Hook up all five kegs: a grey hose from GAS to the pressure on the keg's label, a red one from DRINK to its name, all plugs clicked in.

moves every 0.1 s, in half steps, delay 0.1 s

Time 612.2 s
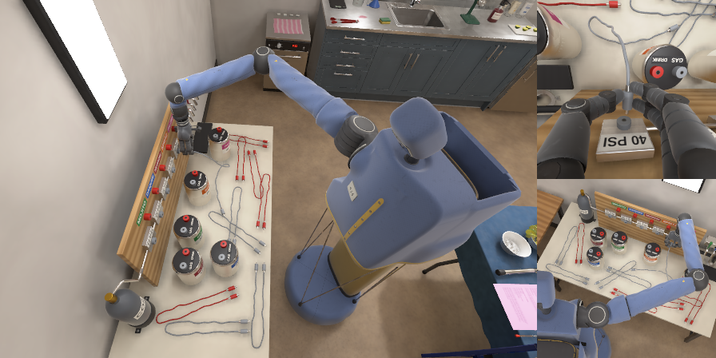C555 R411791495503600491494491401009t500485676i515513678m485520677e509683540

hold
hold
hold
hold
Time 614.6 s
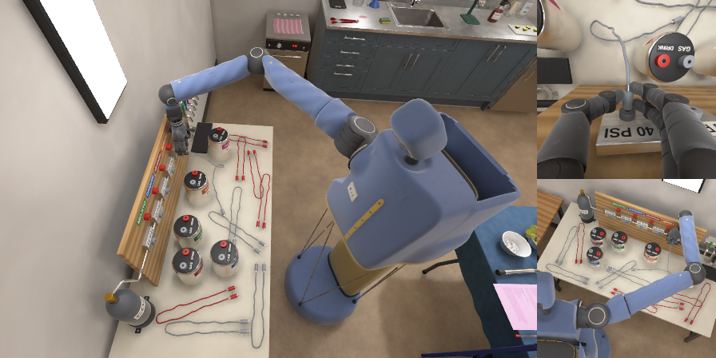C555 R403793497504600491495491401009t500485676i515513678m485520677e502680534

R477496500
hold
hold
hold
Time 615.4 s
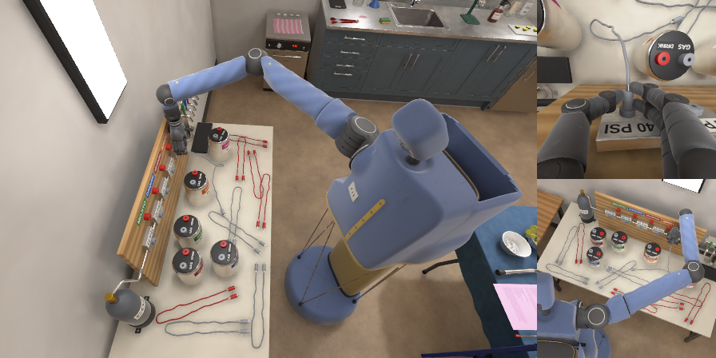C555 R402793497505599491495491401009t500486676i515513678m485520678e500680531

R479498498
hold
hold
R496498499
R509498497
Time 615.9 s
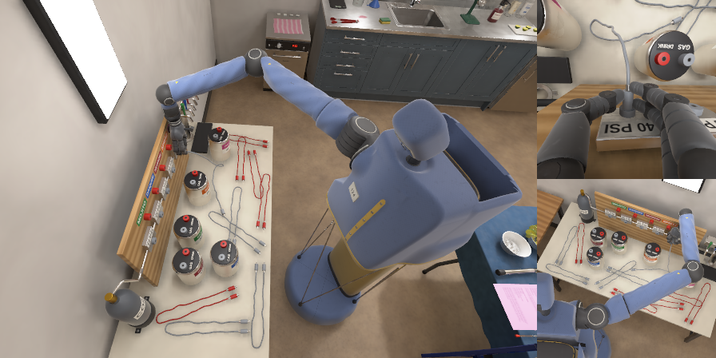C555 R402793497506599491495491401008t500486675i515513678m485520677e499680531

R510498499
hold
R507496496
hold
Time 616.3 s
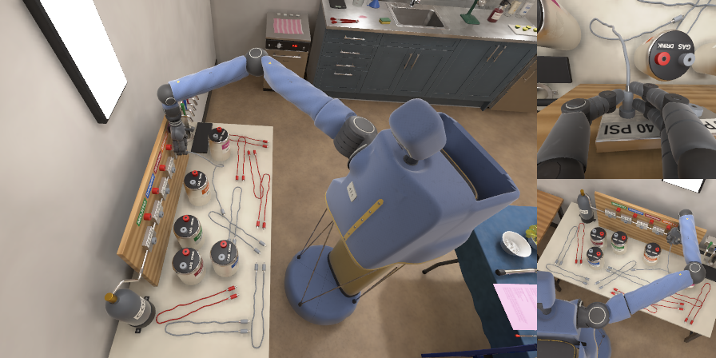C555 R402793497504600491495491401008t500486675i515513678m485520677e501681533

hold
hold
Ri500474488m500476490
Rt500521489i500482491m500482493
R506496500t500503497i500498497m500495498
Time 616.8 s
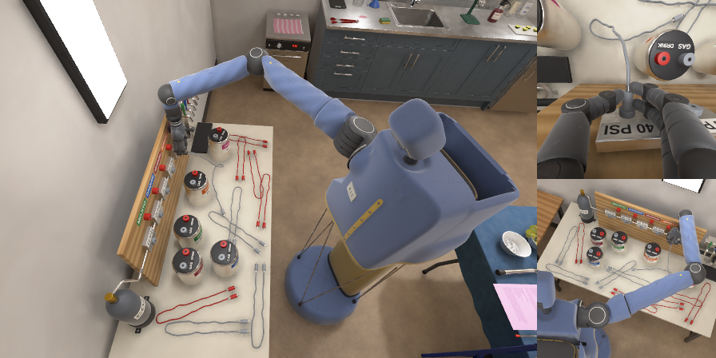C555 R402793497504600491495491401008t500486675i515513678m485520677e502681534

Rt500490501i500509500m500503501
Rt500489501i500511500m500504500
Rt500489502i500512501m500504501
Rt500495501i500505501
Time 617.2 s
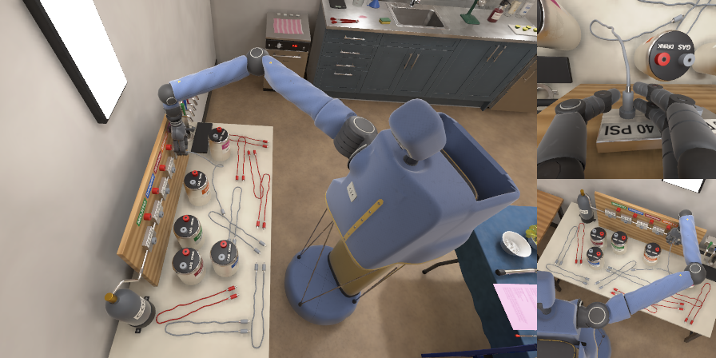C555 R403793497504600491495491401023t500477676i515522678m485523678e502681534

R503498497t500499500i500501500m500501500
hold
R500496497t500501500
R501494499
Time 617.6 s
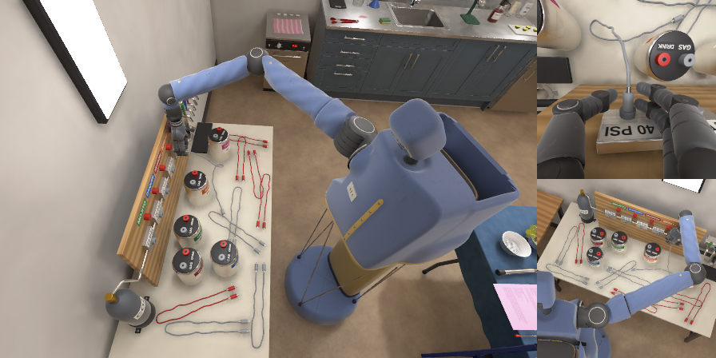C555 R403793497504600491495491401028t500474676i515525678m485524678e502681534

R507488499
R510480499
R511468500
R513460502
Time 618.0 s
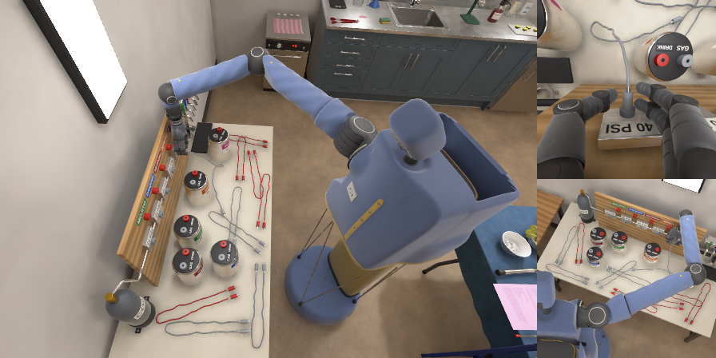C555 R403791497504600491495491401028t500474677i515525678m485524678e503680534

R508472500
hold
hold
hold
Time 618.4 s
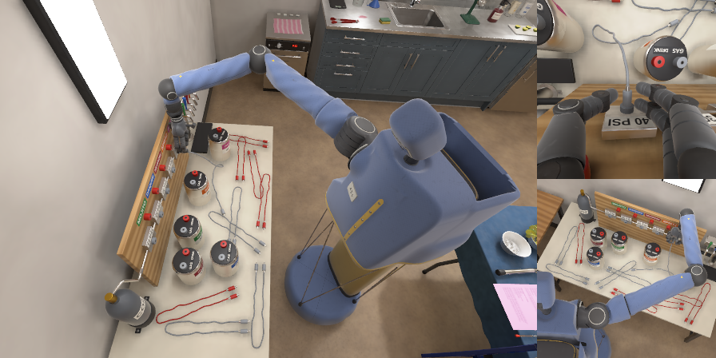C555 R404787497504600491495491401028t500474677i515525678m485524678e504679536

R504496499
hold
R504494499
hold
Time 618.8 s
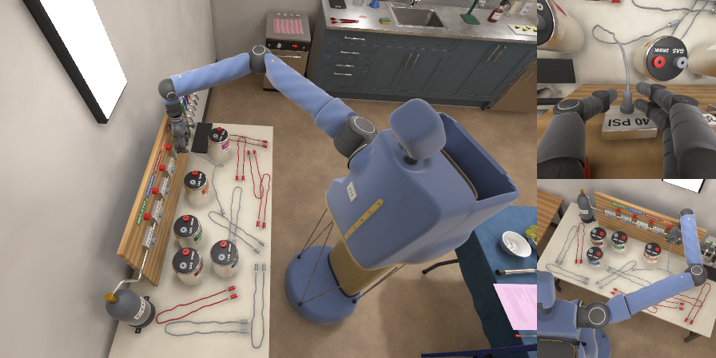C555 R404787497504600491495491401028t500474677i515525678m485524678e505679536

hold
hold
R524490493499486504500
R546488484500472508500
R563494470498460510500e545502537
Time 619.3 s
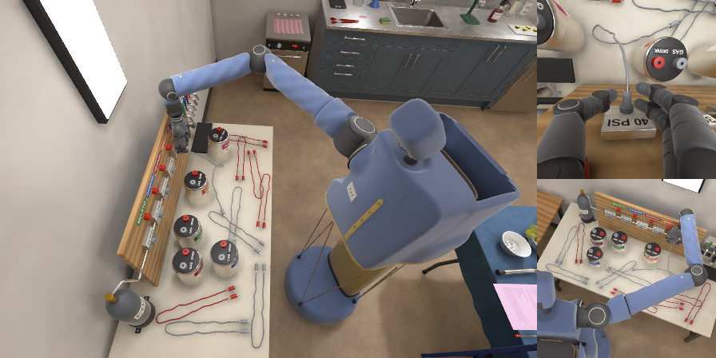C555 R406786497503600491498491400028t500475677i515525678m485524678e506679537

R571506453498452510500e539506532
R576522438498446510500e534512526
R578536425498444507500
R578542419501444504500
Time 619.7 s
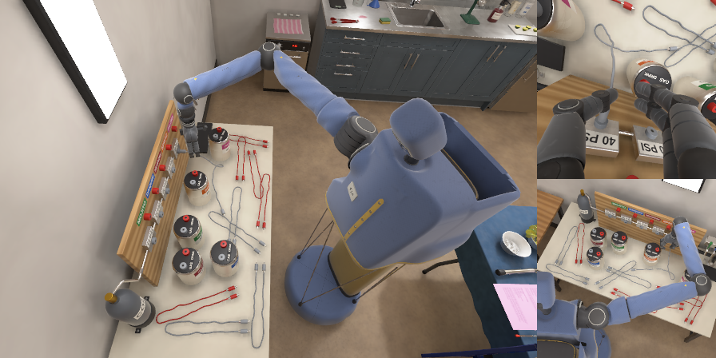C555 R418787490499600491527492404028t500475677i515525678m485525678e516680545

R575544416503444503500
R572548416501444501500
R569550416501446501500e479506487
R568554418501446501500e471504478
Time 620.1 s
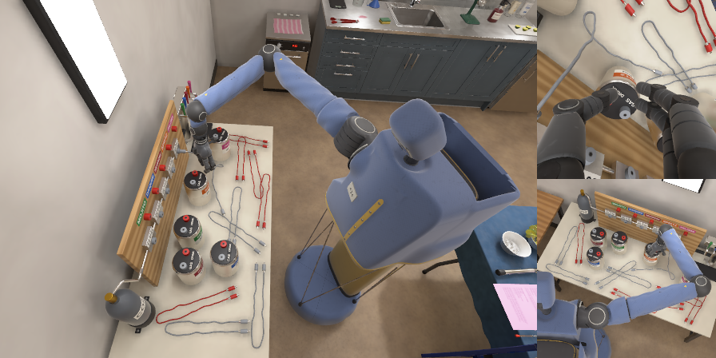C555 R435799471499600493568495427028t500475677i515525678m485525678e515683545

R564558416501446501500e464506474
R556566420503444503500e457512467
R549572424503444503500
R541584430501444501500
